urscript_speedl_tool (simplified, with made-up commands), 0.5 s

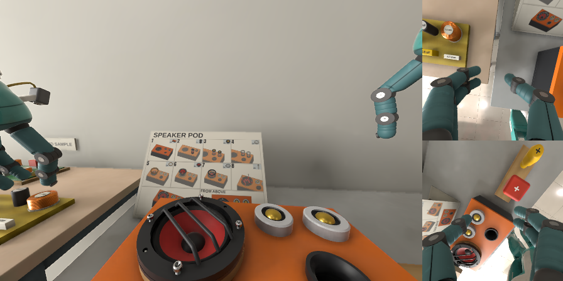R 277 18 165, 3 99 14, 46 11 -88, 71, tips 0 -45 146, 12 44 146, -12 44 147. L -297 93 218, -3 95 30, 100 4 -1, 40, tips 0 29 146, 12 -28 147, -12 -28 147. Base. Camera 292, 0 15 99, 100 0 0

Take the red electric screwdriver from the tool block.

right: speedl(in_tool([0.056, 0.048, -0.015, -0.15, -0.08, 0.69]), a=5)
right: rq_move(110)
right: set_thumb([0.000, 0.000, 0.000])
right: set_index([0.000, 0.000, 0.000])
right: set_middle([0.000, 0.000, 0.000])
left: speedl(in_tool([0.000, 0.000, 0.000, 0.00, 0.00, 0.00]), a=5)
left: rq_move(174)
left: set_thumb([0.000, 0.000, 0.000])
left: set_index([0.000, 0.000, 0.000])
left: set_middle([0.000, 0.000, 0.000])
set_base([0.000, 0.000, 0.000])
